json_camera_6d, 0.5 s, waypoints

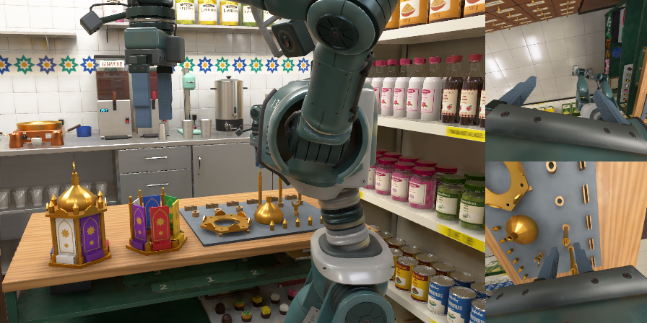R 70 11 1751, 1 98 19, -34 -18 92, 30. L -130 -69 653, 1 98 19, 7 -19 98, 110. Base. Camera 538, -1 -98 -19
{"right": {"position": [0.070, 0.011, 1.751], "rotation": [-0.941, 0.076, -0.330, -0.338, -0.175, 0.924], "gripper": 0.030}, "left": {"position": [-0.130, -0.069, 0.653], "rotation": [-0.997, -0.006, 0.072, 0.072, -0.189, 0.979], "gripper": 0.110}, "base": [0.000, 0.000, 0.000]}

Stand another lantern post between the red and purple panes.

{"right": {"position": [0.070, 0.046, 1.756], "rotation": [-0.941, 0.076, -0.330, -0.338, -0.176, 0.924], "gripper": 0.030}, "left": {"position": [-0.130, -0.069, 0.653], "rotation": [-0.997, -0.006, 0.072, 0.072, -0.189, 0.979], "gripper": 0.110}, "base": [0.000, 0.000, 0.000]}
